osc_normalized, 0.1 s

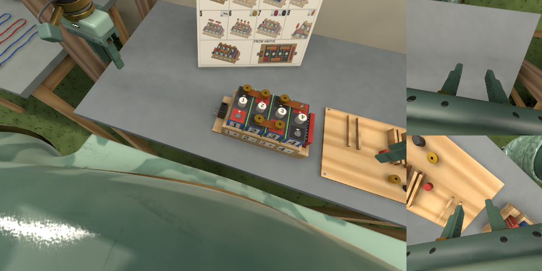R 364 -367 130, 0 1 -100, -75 66 1, 40. L 372 368 174, 0 0 -100, 13 99 0, 42. Base. Head 19 68. Camera 118 19 497, 36 12 -92, 32 -95 0

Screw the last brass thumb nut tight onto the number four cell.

[0.002, -0.150, -0.060, 0.000, 0.014, 0.174, 0.27, 0.000, 0.000, 0.000, 0.000, 0.000, 0.000, 0.23, 0.000, 0.000, 0.000, 0.000, 0.000]
